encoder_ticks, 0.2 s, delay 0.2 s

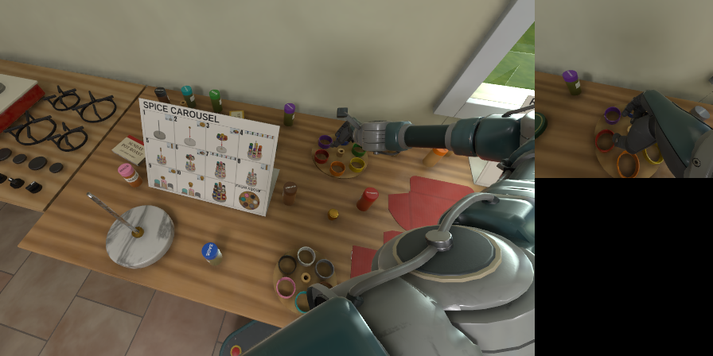R joints 43 82 -83 89 -164 25 -51, 494 -509 108, 36 26 -90, 58 -81 0, 22, tips 15 21 124, 15 73 125, 6 43 74, -10 40 66, -21 39 59. Torso joints 814. Base. Head -29 57. Camera 113 -40 742, 47 -25 -84, -48 -88 0
2535,2980,1099,3064,180,2335,1472,22,15,21,124,15,73,125,6,43,74,-10,40,66,-21,39,59,814,0,0,2048,1722,2700

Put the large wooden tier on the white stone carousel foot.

2227,2929,1429,3003,166,2344,1444,22,15,21,124,15,73,125,6,43,74,-10,40,66,-21,39,59,815,0,0,2048,1723,2700
